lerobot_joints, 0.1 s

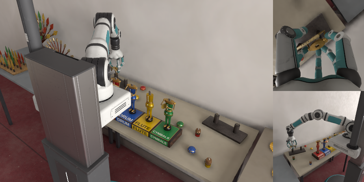R joints -35 68 55 0 57 49, 640 406 113, 0 0 -100, 97 -24 0, 43, tips 0 -59 147, 39 -12 149, 8 12 146, -9 12 146, -40 -12 149. Torso joints 743. Base. Camera -527 -656 905, 67 51 -53, 60 -80 0
{"j1.pos": -34.9, "j2.pos": 67.6, "j3.pos": 54.6, "j4.pos": 0.1, "j5.pos": 57.5, "j6.pos": 48.9, "grip.pos": 27, "thumb_x.pos": 0.0, "thumb_y.pos": -58.9, "thumb_z.pos": 146.9, "index_x.pos": 39.1, "index_y.pos": -11.9, "index_z.pos": 149.1, "middle_x.pos": 8.1, "middle_y.pos": 12.1, "middle_z.pos": 145.8, "ring_x.pos": -8.5, "ring_y.pos": 12.1, "ring_z.pos": 145.5, "little_x.pos": -39.8, "little_y.pos": -12.1, "little_z.pos": 149.4, "t1.pos": 743.4, "forward.pos": 0.0, "left.pos": 0.0, "turn_left.pos": 0.0}

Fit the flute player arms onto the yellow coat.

{"j1.pos": -34.1, "j2.pos": 60.2, "j3.pos": 63.5, "j4.pos": 0.1, "j5.pos": 56.0, "j6.pos": 47.6, "grip.pos": 26, "thumb_x.pos": 0.0, "thumb_y.pos": -58.9, "thumb_z.pos": 146.8, "index_x.pos": 29.8, "index_y.pos": -10.2, "index_z.pos": 147.0, "middle_x.pos": 7.6, "middle_y.pos": 10.9, "middle_z.pos": 145.7, "ring_x.pos": -8.4, "ring_y.pos": 10.9, "ring_z.pos": 144.9, "little_x.pos": -30.1, "little_y.pos": -10.0, "little_z.pos": 147.5, "t1.pos": 743.5, "forward.pos": 0.1, "left.pos": 0.0, "turn_left.pos": 0.0}
